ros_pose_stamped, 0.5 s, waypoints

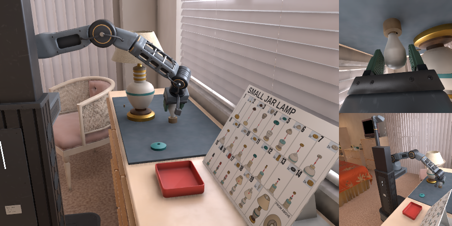R 157 -583 83, 58 6 -81, -10 99 1, 57. Base. Camera -1107 -350 498, 93 -16 -33, -17 -99 0
pose: {position: {x: 0.1574, y: -0.5835, z: 0.0832}, orientation: {x: -0.047, y: 0.951, z: 0.019, w: 0.306}}
gripper: {position: 0.0568}
base: {forward: 0.0000, left: 0.0000, turn_left: 0.000}

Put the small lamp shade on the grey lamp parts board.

pose: {position: {x: 0.1512, y: -0.5841, z: 0.0921}, orientation: {x: -0.047, y: 0.951, z: 0.019, w: 0.306}}
base: {forward: -0.0001, left: 0.0000, turn_left: 0.000}
